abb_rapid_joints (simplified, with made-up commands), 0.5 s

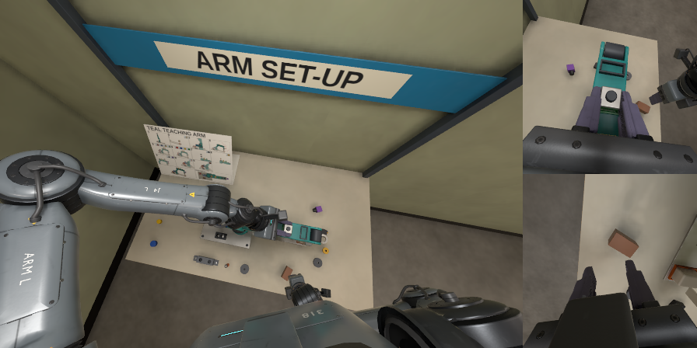R joints -14 34 -89 121 76 -76 -76, 31 -110 874, 0 0 -100, 100 0 0, 45. L joints 90 18 -124 121 -16 -3 -111, 241 -103 1076, -27 -65 -71, -93 38 0, 27. Torso joints 597. Base. Camera 215 -11 1704, 36 -7 -93, -19 -98 0
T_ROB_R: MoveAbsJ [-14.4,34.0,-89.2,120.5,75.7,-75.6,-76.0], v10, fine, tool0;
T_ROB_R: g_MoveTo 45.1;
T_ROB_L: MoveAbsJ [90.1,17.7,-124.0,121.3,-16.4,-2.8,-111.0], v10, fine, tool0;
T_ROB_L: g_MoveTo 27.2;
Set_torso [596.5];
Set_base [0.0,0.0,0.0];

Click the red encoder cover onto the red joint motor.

T_ROB_R: MoveAbsJ [-14.5,33.9,-89.1,120.5,75.5,-75.6,-75.9], v10, fine, tool0;
T_ROB_L: MoveAbsJ [90.9,18.4,-123.7,122.0,-16.7,-2.3,-110.6], v20, fine, tool0;
T_ROB_L: g_MoveTo 41.2;
Set_base [0.1,0.0,0.0];
